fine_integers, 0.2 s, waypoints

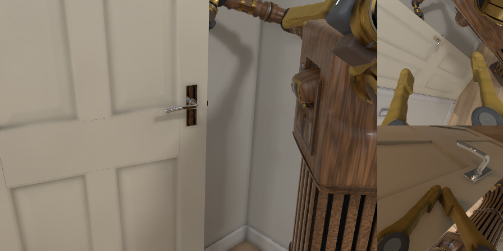R 472 -382 1216, 46 58 -67, -63 -32 -70, 0. L 219 365 1330, 17 -93 -32, -84 3 -54, 100. Camera 364 876 1403, 8 -93 -37, -100 -9 0
47164,-38241,121647,-20508,10812,-1833,0,21901,36493,132965,12227,-18855,14834,10000

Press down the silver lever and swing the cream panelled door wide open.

47114,-37819,121528,-20496,10726,-1774,0,21866,36498,132965,12216,-18859,14830,10000
